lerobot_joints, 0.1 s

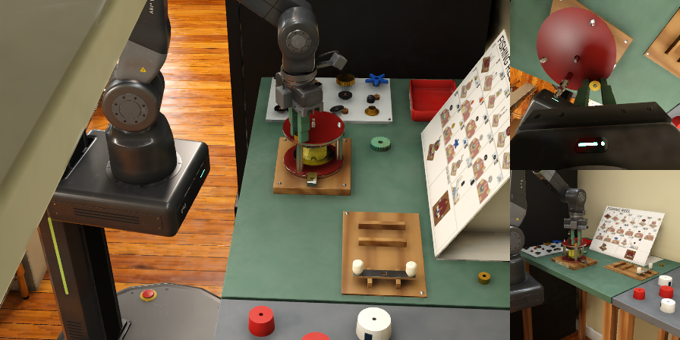R joints -14 18 110 0 52 151, 406 20 113, 0 0 -100, 68 -74 0, 20. Torso joints 464. Base. Camera 729 -1367 1041, -24 78 -58, 96 26 -4
{"j1.pos": -14.2, "j2.pos": 18.4, "j3.pos": 110.0, "j4.pos": 0.0, "j5.pos": 51.5, "j6.pos": 151.5, "grip.pos": 18, "t1.pos": 463.8, "forward.pos": 0.0, "left.pos": 0.0, "turn_left.pos": 0.0}

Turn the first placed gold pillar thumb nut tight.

{"j1.pos": -14.2, "j2.pos": 18.4, "j3.pos": 110.1, "j4.pos": 0.1, "j5.pos": 51.5, "j6.pos": 151.5, "grip.pos": 32, "t1.pos": 463.7, "forward.pos": -0.3, "left.pos": 0.1, "turn_left.pos": 0.0}
